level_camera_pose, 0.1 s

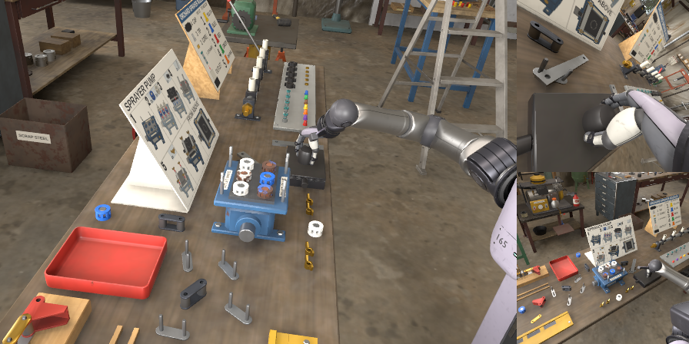R 188 627 1122, -1 100 0, -52 -1 86, 42, tips 12 13 105, 20 67 106, 5 67 105, -9 37 46. Base. Camera 677, 4 52 85, 100 -8 0
R547657531499600500448499586042t500500500i500500500m500500500r500500500 B500500500

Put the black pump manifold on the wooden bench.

R547657531500600500448500586047t500496500i500503500m500503500
